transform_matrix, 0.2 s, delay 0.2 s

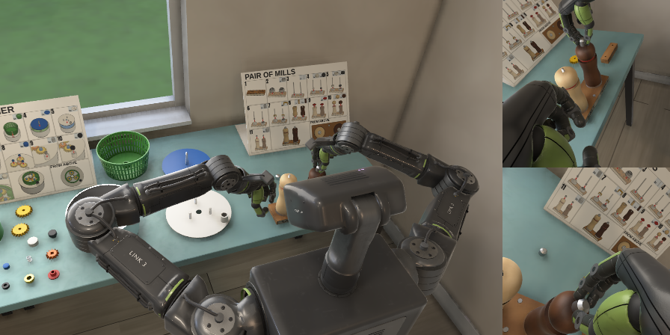R 512 -253 182, 0 1 -100, 99 -13 0, 8, tips 15 36 124, 23 59 125, 5 59 125, -10 43 56, -22 41 51. L 370 -26 217, -28 -28 -92, -71 70 0, 13, tips 18 -27 107, 17 -67 108, 6 -44 74, -10 -40 66, -22 -39 59. Base. Camera -336 341 1079, 68 -29 -67, -34 -94 6
right matrix: 0.125 0.992 -0.002 0.512 0.992 -0.125 0.008 -0.253 0.008 -0.003 -1.000 0.182; gripper: 0.008; thumb: 0.015 0.036 0.124; index: 0.023 0.059 0.125; middle: 0.005 0.059 0.125; ring: -0.010 0.043 0.056; little: -0.022 0.041 0.051
left matrix: -0.643 -0.715 -0.276 0.370 -0.659 0.699 -0.276 -0.026 0.391 0.005 -0.921 0.217; gripper: 0.013; thumb: 0.018 -0.027 0.107; index: 0.017 -0.067 0.108; middle: 0.006 -0.044 0.074; ring: -0.010 -0.040 0.066; little: -0.022 -0.039 0.059
base: 0.000 0.000 0.000

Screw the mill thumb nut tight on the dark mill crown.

right matrix: 0.648 0.762 0.002 0.513 0.762 -0.648 -0.002 -0.252 0.000 0.002 -1.000 0.181; gripper: 0.000; thumb: 0.015 0.035 0.124; index: 0.024 0.060 0.125; middle: 0.005 0.060 0.124; ring: -0.011 0.043 0.056; little: -0.021 0.041 0.051
left matrix: -0.642 -0.715 -0.276 0.371 -0.659 0.699 -0.276 -0.025 0.391 0.005 -0.921 0.217; thumb: 0.017 -0.027 0.106; little: -0.021 -0.039 0.059
